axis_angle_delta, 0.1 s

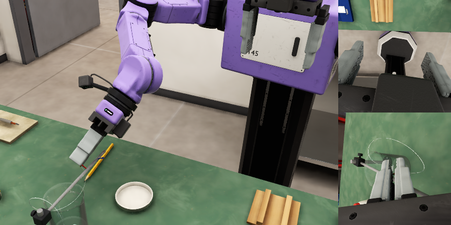R 764 -176 118, 75 -20 -63, -64 -47 -61, 9. L 579 126 355, 0 0 -100, 0 -100 0, 94. Camera 1142 271 588, -71 -45 -54, -54 84 2

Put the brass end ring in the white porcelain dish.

right position: -0.6 -1.5 0.6; rotation: 0.40 0.92 0.00 1.8; gripper: 0.8
left position: 0.0 0.0 0.0
